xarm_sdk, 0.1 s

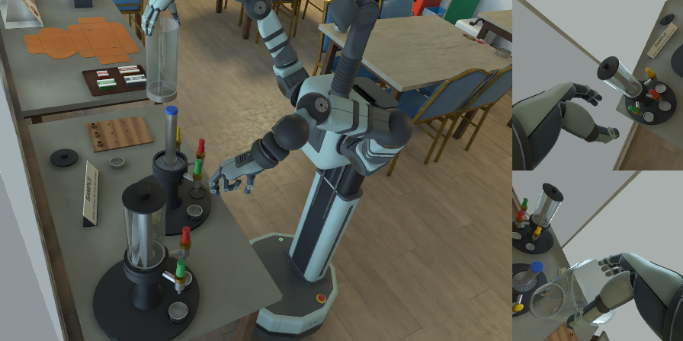R 529 -310 1391, -1 0 -100, 93 36 -1, 81, tips 14 -18 100, 18 92 103, 3 90 105, -10 87 103. L 571 273 1287, -1 0 -100, -93 37 1, 55, tips 13 -5 104, 20 -73 105, 6 -73 106, -8 -34 55. Base. Camera 929 827 1939, -45 -60 -66, -87 47 16
right.set_servo_cartesian([528.6, -309.6, 1390.8, -179.6, 0.0, 111.4])
right.set_gripper_position(850)
right.move_thumb(13.7, -17.7, 100.0)
right.move_index(17.7, 92.0, 102.7)
right.move_middle(3.1, 89.5, 105.3)
right.move_ring(-10.5, 86.7, 103.4)
left.set_servo_cartesian([571.0, 273.1, 1286.8, 179.5, -0.4, -111.6])
left.set_gripper_position(581)
left.move_thumb(12.7, -5.2, 104.5)
left.move_index(20.2, -72.8, 105.4)
left.move_middle(5.7, -72.9, 105.6)
left.move_ring(-8.4, -33.8, 55.4)
base.move(0.0, 0.0, 0.0)

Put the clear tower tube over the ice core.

right.set_servo_cartesian([529.3, -267.0, 1428.4, -179.6, 0.0, 114.9])
right.move_thumb(9.8, -1.1, 104.0)
right.move_index(15.7, 69.4, 107.6)
right.move_middle(4.6, 75.8, 106.8)
right.move_ring(-8.5, 78.1, 104.9)
left.set_servo_cartesian([570.6, 273.7, 1286.8, 179.5, -0.4, -111.6])
left.set_gripper_position(586)
left.move_thumb(12.6, -5.3, 104.5)
left.move_index(20.1, -72.8, 105.4)
left.move_middle(5.6, -73.0, 105.6)
left.move_ring(-8.4, -34.0, 55.0)
